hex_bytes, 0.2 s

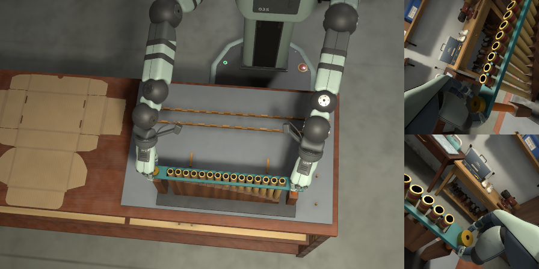R -212 1408 392, 5 100 -2, -20 -1 -98, 20, tips 13 17 104, 13 62 106, 5 36 58, -8 35 51. L 205 1406 351, 13 99 -7, 41 1 91, 20, tips 13 -16 104, 13 -62 105, 6 -37 58, -9 -35 51. Base. Camera 1664, -5 94 33, 100 5 0

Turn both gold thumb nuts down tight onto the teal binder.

8048067FD7BC5EF39BC1180080080080080080080080382A8007FD8177F58048037BD9FF3BABE88008008008008008007F380581E7FD807816800800800
